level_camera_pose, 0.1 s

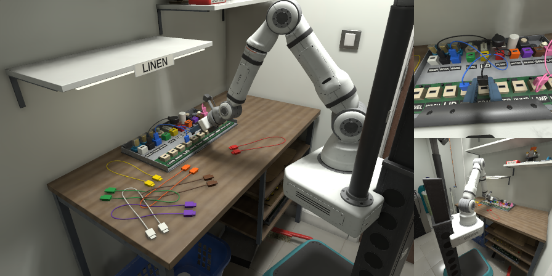R -72 569 1158, -65 58 49, 60 -1 80, 21. Base. Camera 651, -2 47 88, 100 4 0
R482642540435558549560499580021 B500500500

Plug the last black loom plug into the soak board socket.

R482643539435558549560499580000
